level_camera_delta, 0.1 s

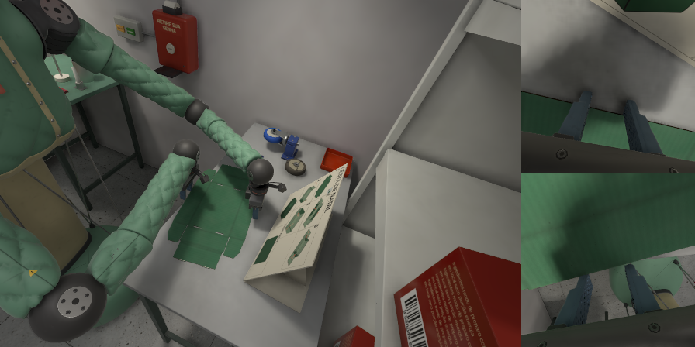R -192 761 650, -7 100 0, -27 -2 -96, 41. L 91 761 584, 6 100 -3, -17 -1 -98, 40. Base. Camera 774, 10 69 72, 99 -14 0

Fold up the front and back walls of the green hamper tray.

R502497499505500499500 L495499500504499499500 B500500500
